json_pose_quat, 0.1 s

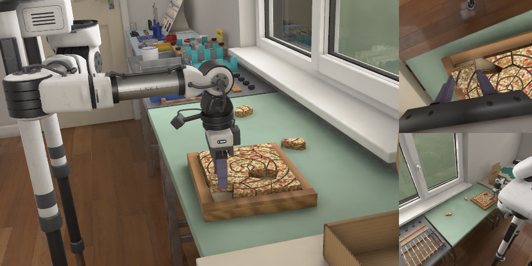R 525 -375 78, 0 0 -100, 11 99 0, 50. Base. Camera 321 -1262 542, 17 92 -37, 98 -21 -7
{"arm": {"position": [0.525, -0.375, 0.078], "rotation": [0.001, 0.057, 0.998, -0.002], "gripper": 0.050}, "base": [0.000, 0.000, 0.000]}

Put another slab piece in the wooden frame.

{"arm": {"position": [0.525, -0.374, 0.068], "gripper": 0.048}}
